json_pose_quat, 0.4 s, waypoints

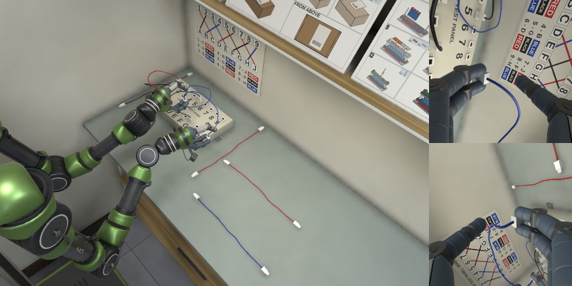R 681 -112 213, 89 -5 -44, -41 31 -86, 35, tips 0 -27 145, 12 26 146, -12 26 147. L 744 111 203, 91 6 -42, 40 24 88, 36, tips 0 27 146, 12 -26 147, -12 -26 147. Base. Camera 101 -804 1218, 43 49 -76, 75 -66 0
{"right": {"position": [0.681, -0.112, 0.213], "rotation": [0.412, -0.489, 0.695, -0.328], "gripper": 0.035, "thumb": [0.000, -0.027, 0.145], "index": [0.012, 0.026, 0.146], "middle": [-0.012, 0.026, 0.147]}, "left": {"position": [0.744, 0.111, 0.203], "rotation": [0.409, 0.505, 0.675, 0.349], "gripper": 0.036, "thumb": [0.000, 0.027, 0.146], "index": [0.012, -0.026, 0.147], "middle": [-0.012, -0.026, 0.147]}, "base": [0.000, 0.000, 0.000]}

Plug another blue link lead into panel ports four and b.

{"right": {"position": [0.713, -0.095, 0.202], "rotation": [0.291, -0.634, 0.658, -0.284], "thumb": [0.000, -0.027, 0.146], "index": [0.012, 0.026, 0.147], "middle": [-0.012, 0.026, 0.146]}, "left": {"position": [0.773, 0.086, 0.180], "rotation": [0.301, 0.613, 0.663, 0.307], "thumb": [0.000, 0.028, 0.145], "index": [0.012, -0.028, 0.147], "middle": [-0.012, -0.024, 0.146]}}
